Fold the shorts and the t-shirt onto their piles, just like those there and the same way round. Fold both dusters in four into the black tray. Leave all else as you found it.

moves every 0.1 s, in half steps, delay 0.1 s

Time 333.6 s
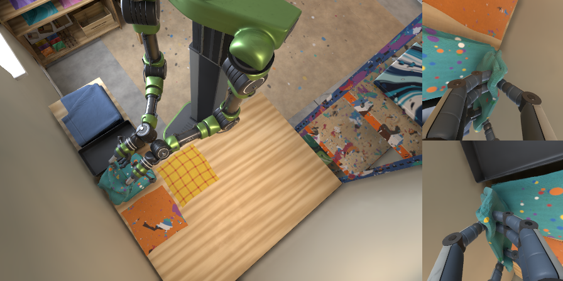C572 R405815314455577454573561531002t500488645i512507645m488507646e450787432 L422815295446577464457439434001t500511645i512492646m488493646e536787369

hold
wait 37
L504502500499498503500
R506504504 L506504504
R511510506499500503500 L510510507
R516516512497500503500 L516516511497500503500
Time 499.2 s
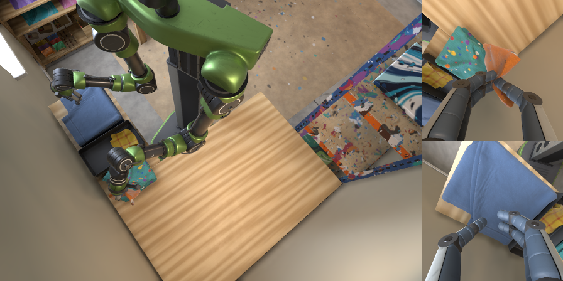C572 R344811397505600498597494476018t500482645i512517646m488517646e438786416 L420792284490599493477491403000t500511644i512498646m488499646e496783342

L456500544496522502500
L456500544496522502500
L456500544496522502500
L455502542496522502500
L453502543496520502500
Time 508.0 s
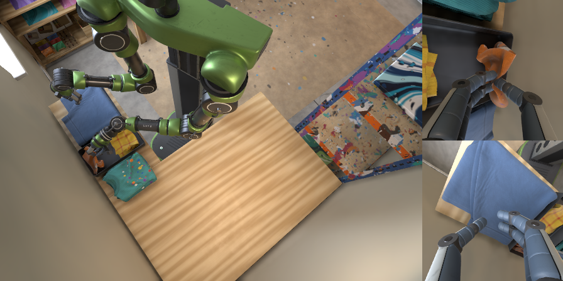C572 R344811397505600498597494476018t500482645i512517646m488517646e438786416 L372831333456583466434444450000t500510644i512498646m488499646e495784357

L522498514
L524498515
L524498515
L524502515
L521502517
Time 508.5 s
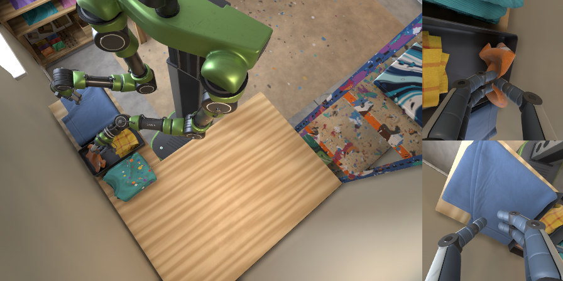C572 R344811397505600498597494476018t500482645i512517646m488517646e438786416 L377831336455583467434444450000t500510644i512498646m488499646e500785357

L521502517
L523504516
L524504515
L523504516
L523506518
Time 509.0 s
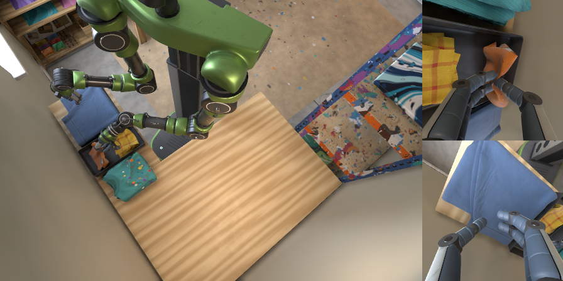C572 R344811397505600498597494476018t500482645i512517646m488517646e438786416 L381831339455583466434444450000t500510644i512498646m488499646e503785357

L523508516
L522508514
L517508514
L514508511
hold
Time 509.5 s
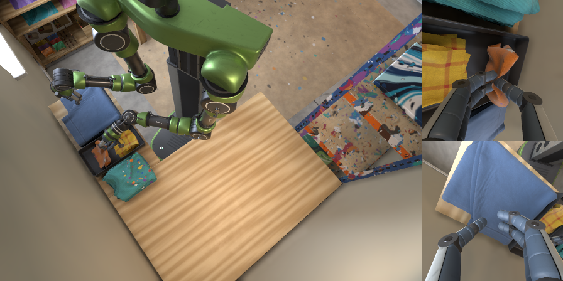C572 R344811397505600498597494476018t500482645i512517646m488517646e438786416 L384833342455583466434444450000t500510644i512498646m488499646e507786357

L506504504
hold
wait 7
L502496499502500499500
L499490498501500497500
L493480494504500494500
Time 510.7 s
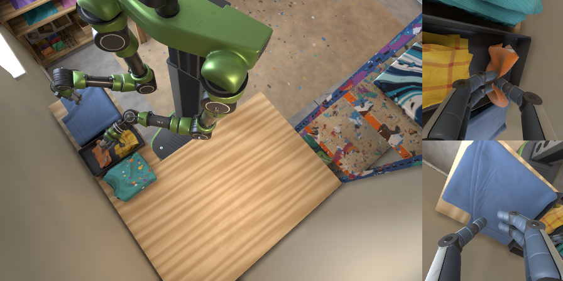C572 R344811397505600498597494476018t500482645i512517646m488517646e438786416 L385833342455583467434445450000t500510644i512498646m488499646e507786357

L490474493504500494500
L487470490506500493500
L487470490505500491500
L486470489507500490500
L486470489507500490500
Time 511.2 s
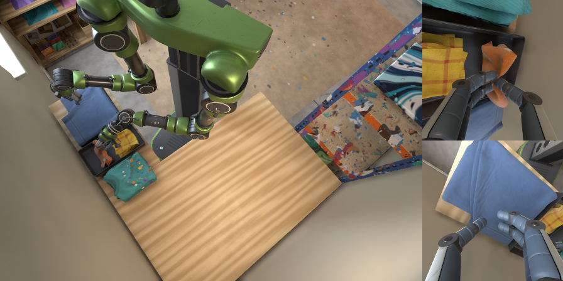C572 R344811397505600498597494476018t500482645i512517646m488517646e438786416 L382827341460587470431450448000t500510644i512498646m488499646e504785357

L486472489507500490500
L486472489507500490500
L485472487507500490500
L484472488507500492500
L483474486507500492500
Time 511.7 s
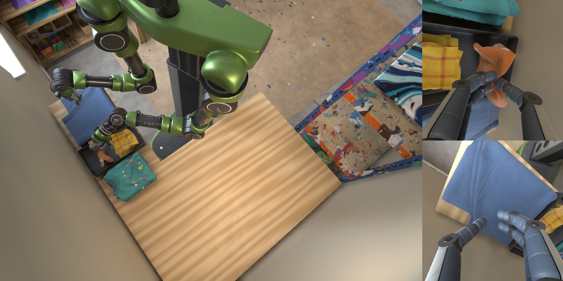C572 R344811397505600498597494476018t500482645i512517646m488517646e438786416 L379821338466591474428458445000t500510644i512498646m488499646e499784357

L482476484507500490500
L479482483508500488500
L478490481510500487500
L477496482511500486500
L477498482511500486500
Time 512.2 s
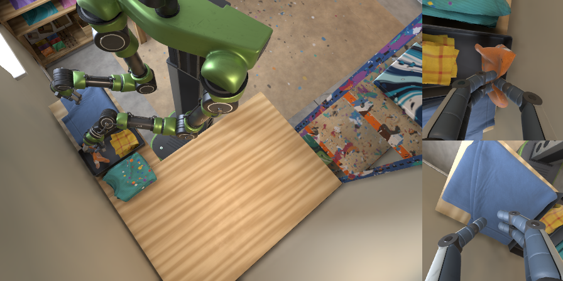C572 R344811397505600498597494476018t500482645i512517646m488517646e438786416 L374818334474594480425467443000t500510644i512498646m488499646e490782356

L483498486509500490500
L489498490507500492500
L496498495505500496500
L499500498
hold
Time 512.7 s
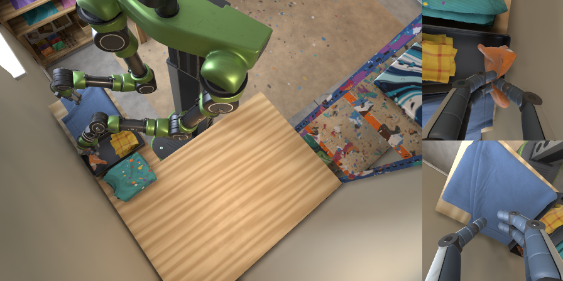C572 R344811397505600498597494476018t500482645i512517646m488517646e438786416 L371817332480597485423476441000t500510644i512498646m488499646e483779355

hold
L503500501
hold
hold
hold
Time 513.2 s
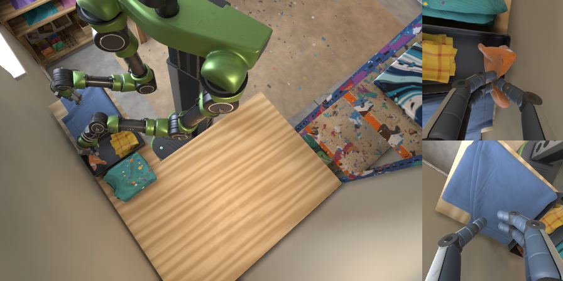C572 R344811397505600498597494476018t500482645i512517646m488517646e438786416 L371817332481597486423476441000t500510644i512498646m488499646e482779354

L504500500
hold
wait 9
L503506501498500501500
L503510501
L503518501497500503500
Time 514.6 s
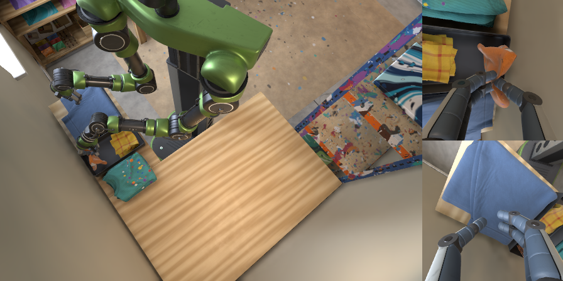C572 R344811397505600498597494476018t500482645i512517646m488517646e438786416 L371817332480597485423476441000t500510644i512498646m488499646e483779354

L503522501497500503500
L503526501496500506500
L505526502494500507500
L509522505493502510500
L513518510491502510500
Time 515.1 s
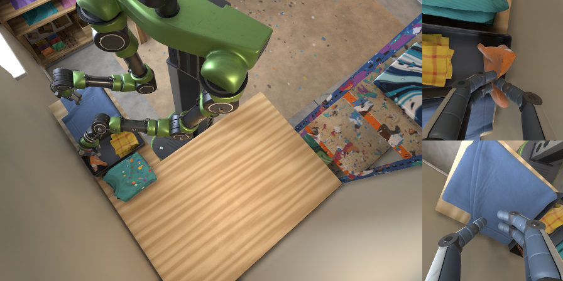C572 R344811397505600498597494476018t500482645i512517646m488517646e438786416 L371822332478596483424472442000t500510644i512498646m488499646e484780355

L517514514491500510500
L521512517493500510500
L523512516493500510500
L523512516493500508500
L523512516493500508500
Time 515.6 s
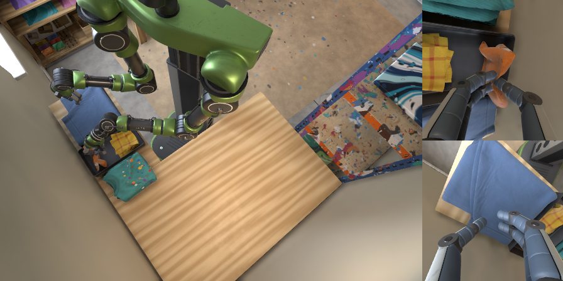C572 R344811397505600498597494476018t500482645i512517646m488517646e438786416 L373825334471593478426464444000t500510644i512498646m488499646e491782356

L523512516494500507500
L523512516495500509500
L522512514495500509500
L523514516494500507500
L523514516494500507500
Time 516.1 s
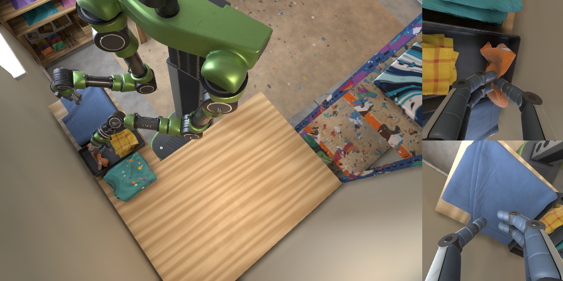C572 R344811397505600498597494476018t500482645i512517646m488517646e438786416 L378827337466590474428457446000t500510644i512498646m488499646e497784357

L523514516494500507500
L522514514494500507500
L520514515494500507500
L522516514494500507500
L520516515496500506500
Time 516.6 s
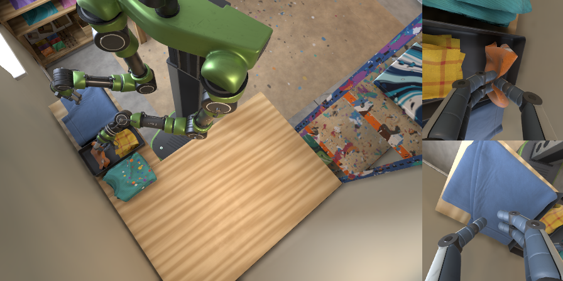C572 R344811397505600498597494476018t500482645i512517646m488517646e438786416 L381830339462587470430451447000t500510644i512498646m488499646e502785357

L521514517496500506500
L522514514496500506500
L522514514
L518514512497500503500
L514512511497500503500
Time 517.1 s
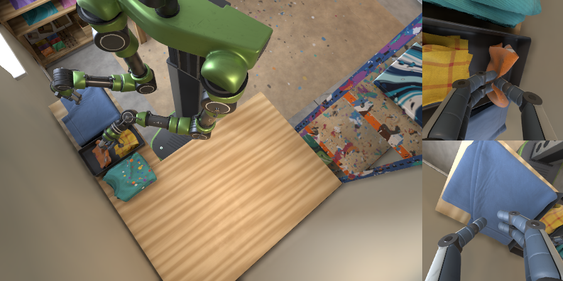C572 R344811397505600498597494476018t500482645i512517646m488517646e438786416 L385832342458585468432447449000t500510644i512498646m488499646e507786357

L510508507
hold
hold
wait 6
L503504503
L507506506
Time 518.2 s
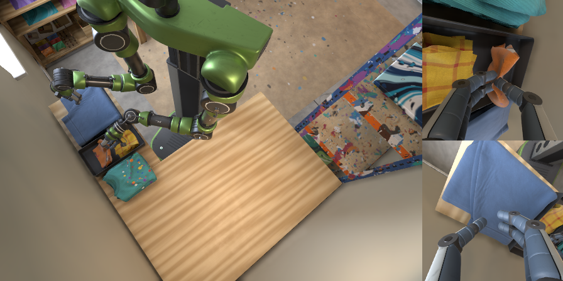C572 R344811397505600498597494476018t500482645i512517646m488517646e438786416 L387834343457584467433445449000t500510644i512498646m488499646e508786357

L510510509
L511514510
L513516510499500503500
L513516510
L513516510
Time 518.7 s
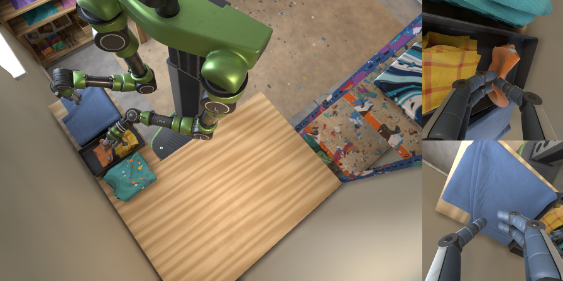C572 R344811397505600498597494476018t500482645i512517646m488517646e438786416 L388836345456583467433445450000t500510644i512498646m488499646e509786357

L513516510
L513518510
L513518510
L513518510
L513516510
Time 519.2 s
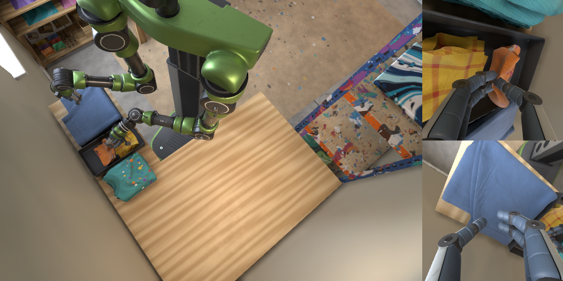C572 R344811397505600498597494476018t500482645i512517646m488517646e438786416 L390839347456583466434444450000t500510644i512498646m488499646e511786357

L510514509
L510510507
L506508504
hold
hold
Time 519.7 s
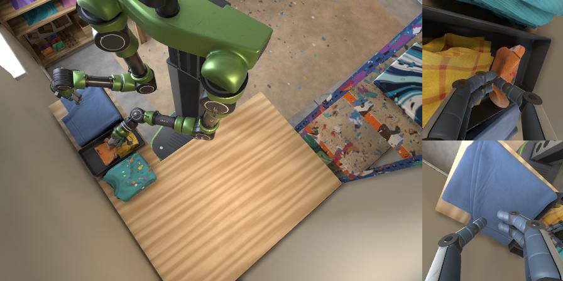C572 R344811397505600498597494476018t500482645i512517646m488517646e438786416 L392842348456583467434445450000t500510644i512498646m488499646e511786357

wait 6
L501502502498500501500
L500504500
L497508499497500503500
L497510497497500503500
L494508496
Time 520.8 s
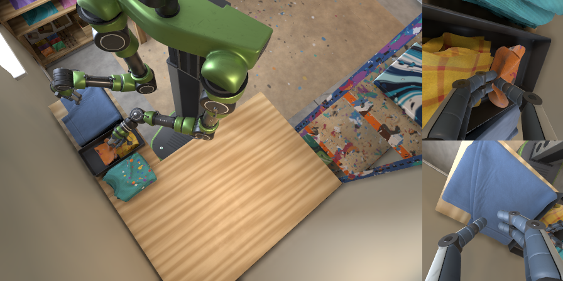C572 R344811397505600498597494476018t500482645i512517646m488517646e438786416 L391842348455582466434443450000t500510644i512498646m488499646e511786357

L493506494497500503500
L492504493
L491504491
L491502491
L492502493
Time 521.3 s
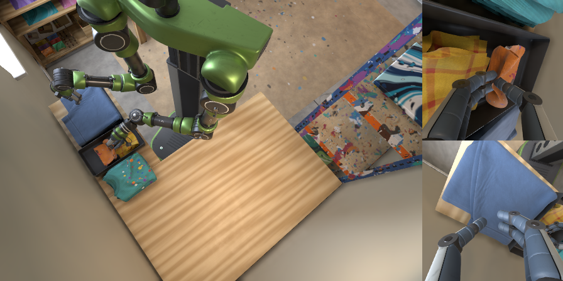C572 R344811397505600498597494476018t500482645i512517646m488517646e438786416 L389843346454581464435442451000t500510644i512498646m488499646e509786358

L493502494
L494502496499500503500
hold
hold
hold
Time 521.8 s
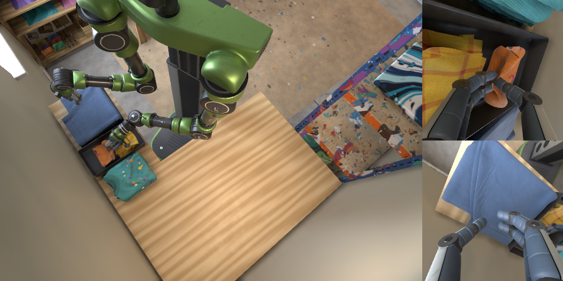C572 R344811397505600498597494476018t500482645i512517646m488517646e438786416 L387844345453581464436441451000t500510644i512498646m488499646e508786358

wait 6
L500500500
L499502498
L496502495
L494502492
L491502491
L491502491
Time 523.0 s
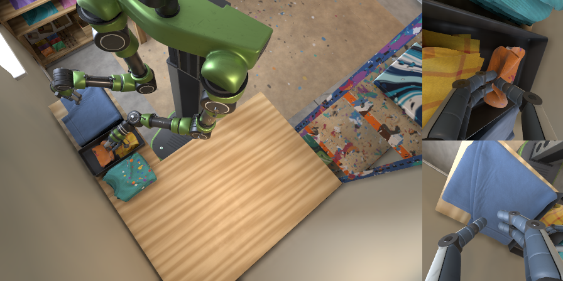C572 R344811397505600498597494476018t500482645i512517646m488517646e438786416 L386844344453581464436441451000t500510644i512498646m488499646e507786358

L492502493500502500500
L492502493
L492502493
L492504493500500500500
L498506495501500497500
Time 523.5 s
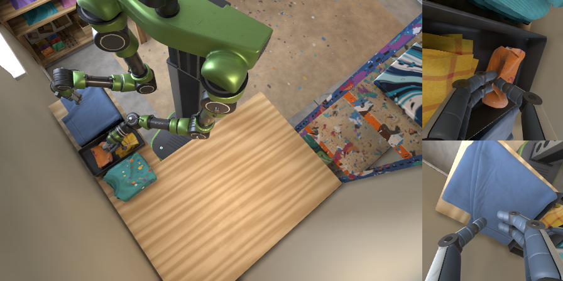C572 R344811397505600498597494476018t500482645i512517646m488517646e438786416 L384844342453581465435441452000t500510644i512498646m488499646e505786358

L502508499503500497500
L505506502
L507504506
hold
L506502504
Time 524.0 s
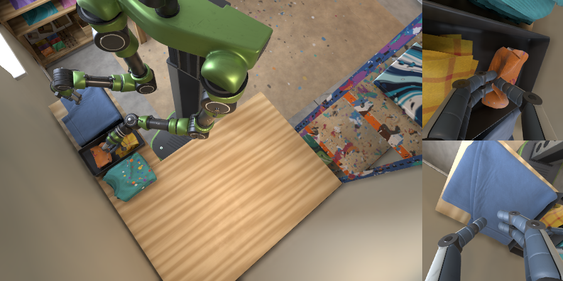C572 R344811397505600498597494476018t500482645i512517646m488517646e438786416 L384845341454582466434443451000t500510644i512498646m488499646e504785358

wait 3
Lt500479489i500515491m500515491
Lt500490495i500503496m500503496
Lt500503500i500490500m500489500
Lt500508502i500485501m500485501
Lt500511503i500485502m500484502
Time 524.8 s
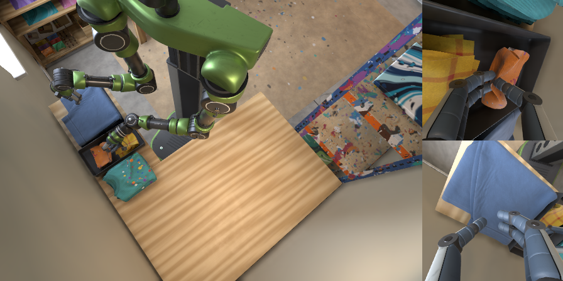C572 R344811397505600498597494476018t500482645i512517646m488517646e438786416 L384845342454582466434443451000t500510643i512494645m488494645e505785358

Lt500508502i500490501m500490501
Lt500503500i500496500m500496500
hold
Lt500499500i500501500m500501500
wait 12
L503500501501500497500
L503498501504500494500
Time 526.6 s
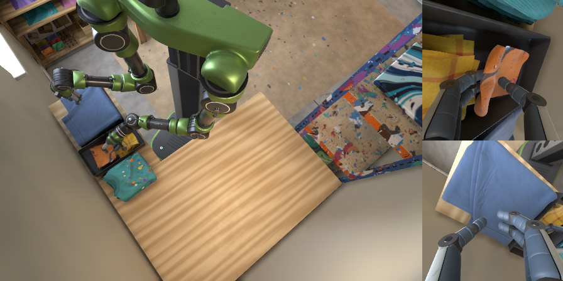C572 R344811397505600498597494476018t500482645i512517646m488517646e438786416 L384845342454582466434443451018t500518646i512483646m488483647e505785358

L505498502507498490500
L505498502509498490500
L506498504510498489500
L506498504510500487500
L506498504510500487500
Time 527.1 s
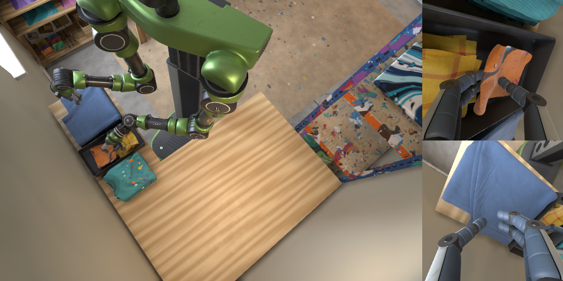C572 R344811397505600498597494476018t500482645i512517646m488517646e438786416 L385845342460587470431450447018t500518646i512483646m488483647e504785358

L506498504510500487500
L506498504511500486500
L506498504511500486500
L509500505511500486500
L509500505510500487500
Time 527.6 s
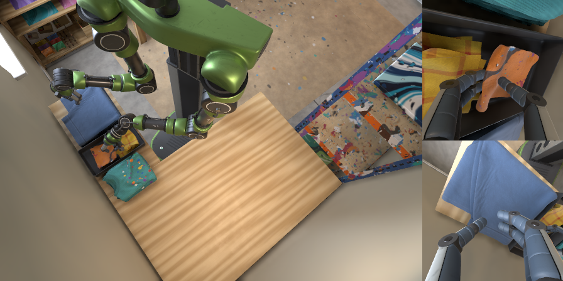C572 R344811397505600498597494476018t500482645i512517646m488517646e438786416 L386845343469592477427461444018t500518646i512483646m488483647e502785357

L509500505510500487500
L507500506510500487500
L509500505511500486500
L508500507511500486500
L510500507511500486500
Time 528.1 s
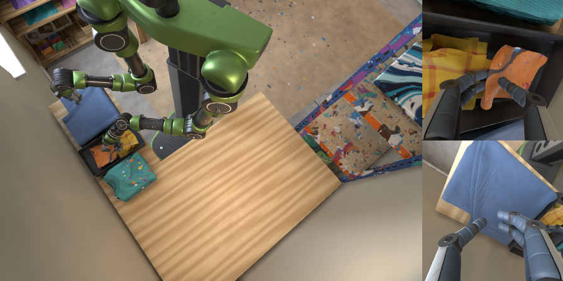C572 R344811397505600498597494476018t500482645i512517646m488517646e438786416 L387845344478596484423473442018t500518646i512483646m488483647e500785357

L508500507510500487500
L510500507510500487500
L512500508510500487500
L515500509510500487500
L514500511510500487500
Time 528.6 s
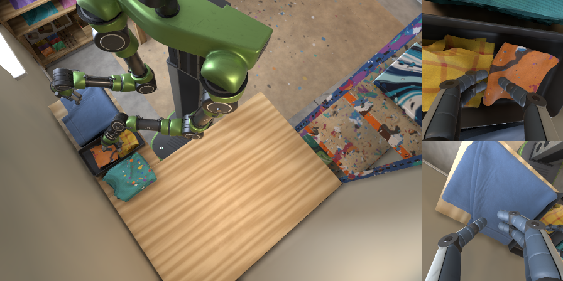C572 R344811397505600498597494476018t500482645i512517646m488517646e438786416 L389845345488599491421485440018t500518646i512483646m488483647e497784357

L513502510509500490500
L510502507507500492500
hold
L505500502501500497500
L503500503
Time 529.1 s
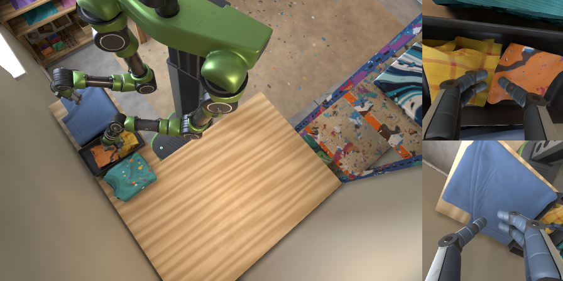C572 R344811397505600498597494476018t500482645i512517646m488517646e438786416 L391845346494600496421493440018t500518646i512483646m488483647e496784357

hold
hold
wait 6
L503492501
L503482501
L503466503
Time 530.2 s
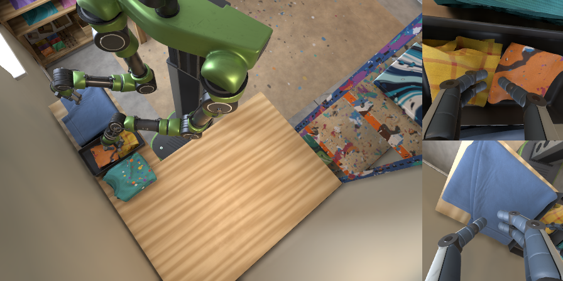C572 R344811397505600498597494476018t500482645i512517646m488517646e438786416 L391845347495600496421493440018t500518646i512483646m488483647e496784357

L503456503
L501448502501500502500
L496448500
L490448498499500503500
L483448497
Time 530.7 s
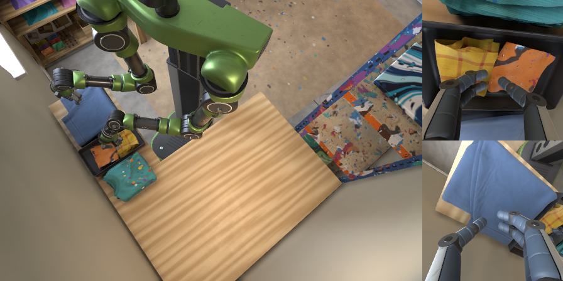C572 R344811397505600498597494476018t500482645i512517646m488517646e438786416 L391836347494600496421493440018t500518646i512483646m488483647e496784357

L480450496
L480452496
L483458497
L488466499
L496480500498500501500
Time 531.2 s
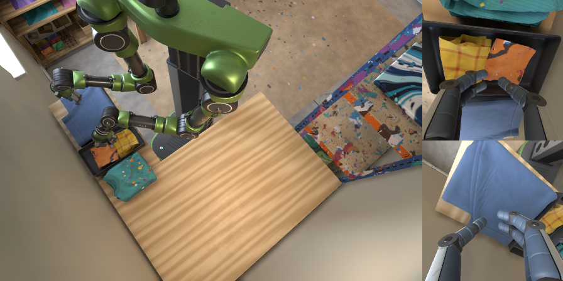C572 R344811397505600498597494476018t500482645i512517646m488517646e438786416 L387825346493600495421492440018t500518646i512483646m488483647e491782357

hold
hold
hold
hold
hold
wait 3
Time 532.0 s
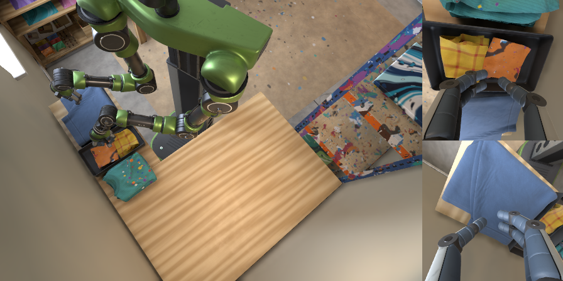C572 R344811397505600498597494476018t500482645i512517646m488517646e438786416 L386823346493600495421491440018t500518646i512483646m488483647e490782357

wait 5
Rt500495500i500505500m500505500 L504496500t500504500i500496500m500496500
R503496503t500487500i500513500m500513500 L508490499t500513500i500487500m500488500
R503494503t500479500i500521500m500521500 L513482499t500521500i500479500m500480500
R503490503t500474500i500526500m500526500 L517476499t500526500i500474500m500474500
R503490503t500480500i500521500m500521500 L519472498t500521500i500479500m500478500
R503490503 L521472497
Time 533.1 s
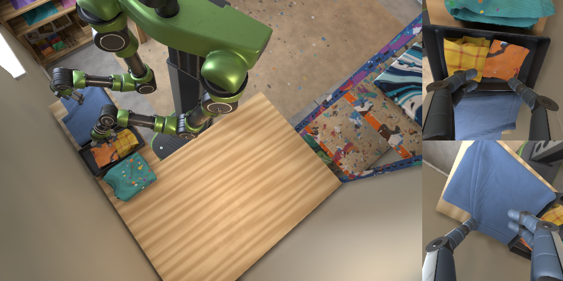C572 R344810397505600498597494476063t500459646i512539647m488539647e438786415 L387819345493600495421491440062t500540646i512462647m488462647e491782357

R503492503 L521472497
R506492504 L522472499
R506490504 L522472499
R506490504 L522472499
R503490503 L521470497
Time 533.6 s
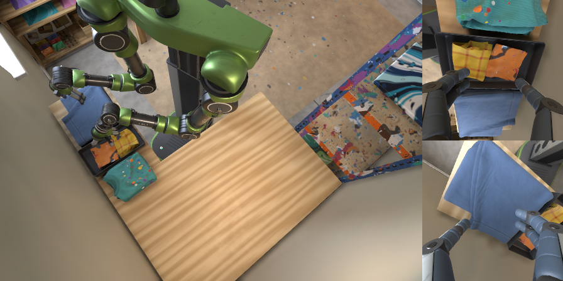C572 R345808398505600498597494476079t500451645i512548647m488548647e437786415 L391813344493600495421491440080t500549646i512453647m488452647e493783356

R503490503 L521470497
R503490503 L521472497
R506490504 L519472498
R506492504 L517476499
L515482500
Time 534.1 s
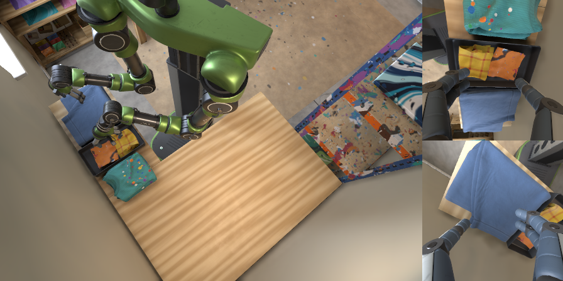C572 R345806398505600498597494476079t500451645i512548647m488548647e436786415 L395807344493600495421491440080t500549646i512453647m488452647e495783356

R503498503 L511490500
hold
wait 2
R503498501 L503500501
R503492501e484494498 L503492503e491490495
R503478501e484480498 L503478503e491476495
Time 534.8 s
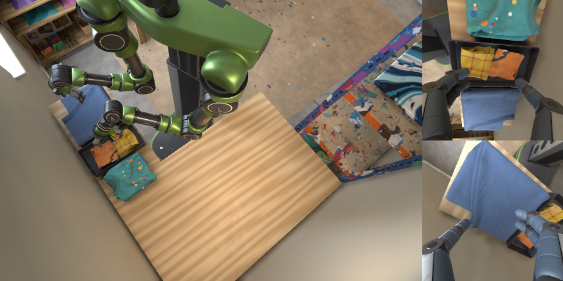C572 R345805398505600498597494476079t500451645i512548647m488548647e436786415 L396805343493600495421491440080t500549646i512453647m488452647e495784356

R503462503e484462498 L503460503e491458495
R503444503e481452497 L503446501e489446494
R503436503e479448496 L503436501e487442495
R503438501e479448496 L503438501e487442495
R503442501e479448498 L503442501e489444494
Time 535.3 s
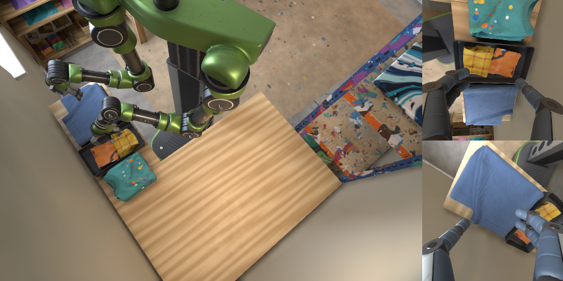C572 R345796398505600498597495476079t500451645i512548647m488548647e436779415 L396797343493600495421491440080t500549646i512453647m488452647e495776356

R503448501e484448498 L503448501e491444495
R502448504e484448498 L503448501e491444495
R503448503e484448498 L503448501e491444495
R503448503e484448498 L503448503e491444495
R503452503e487448499 L503452503e491444495
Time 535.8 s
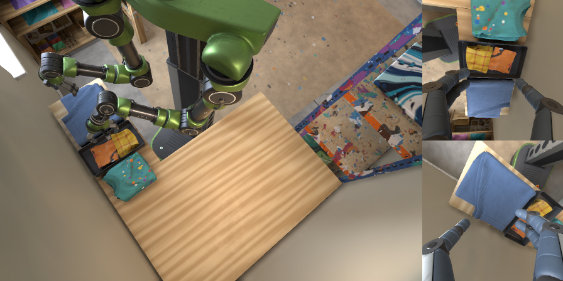C572 R345785398505600498597494476079t500451645i512548647m488548647e435767415 L396785343493600495421491440080t500549646i512453647m488452647e495765356

R503464503e489450500 L503462503e496446495
R503480503
hold
hold
hold
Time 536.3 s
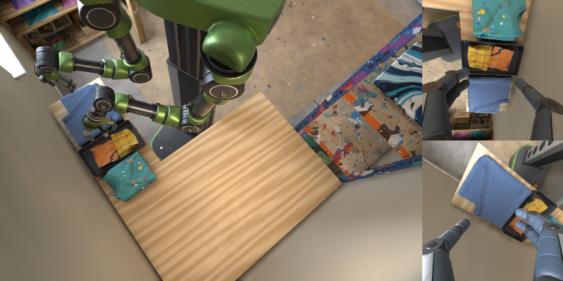C572 R345778398505600498597494476079t500451645i512548647m488548647e437758415 L396778344493600495421491440080t500549646i512453647m488452647e496756356

hold
hold
hold
hold
hold
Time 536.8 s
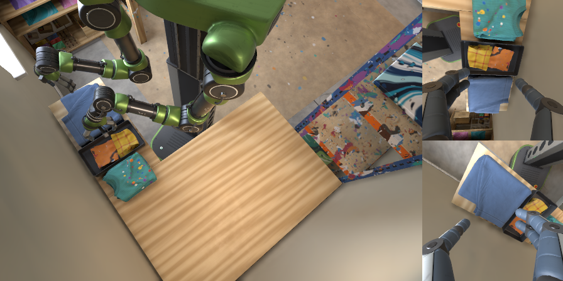C572 R345778398505600498597494476079t500451645i512548647m488548647e436759415 L396778343493600495421491440080t500549646i512453647m488452647e495756356

hold
hold
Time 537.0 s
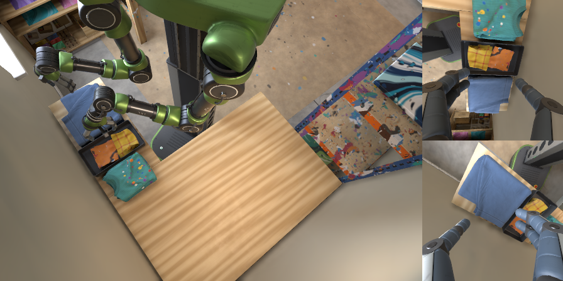C572 R345778398505600498597494476079t500451645i512548647m488548647e436759415 L396778344493600495421491440080t500549646i512453647m488452647e495756356

hold
hold
hold
hold
hold
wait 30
done
